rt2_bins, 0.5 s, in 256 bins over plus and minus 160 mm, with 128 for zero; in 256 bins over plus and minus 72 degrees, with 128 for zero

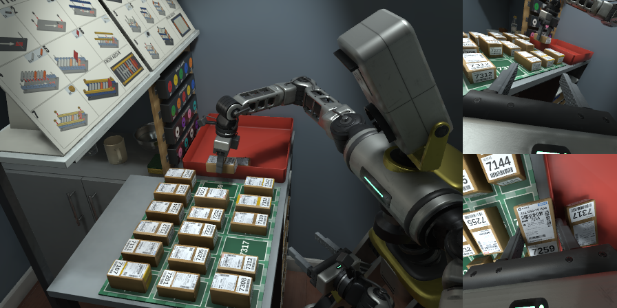R 371 -441 83, 16 -7 -99, -43 -90 -1, 53. L 244 -36 79, 33 -94 0, -94 -33 0, 76. Base. Camera 546 568 783, -17 -82 -54, -97 23 -5

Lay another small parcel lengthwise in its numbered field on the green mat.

0 142 150 86 128 128 128 143 128 128 128 128 128 128 79 128 128 128
